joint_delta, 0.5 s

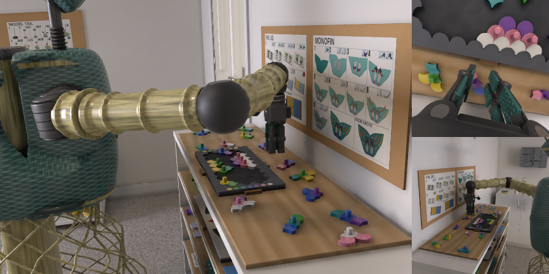R joints 97 42 87 107 -84 -91 67, 711 -128 83, -1 0 -100, 4 100 0, 30. Torso joints 532. Base. Camera 329 -1420 479, 12 96 -26, 99 -13 -5

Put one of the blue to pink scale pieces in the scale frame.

R488478487426485512576500 T502 B500500500
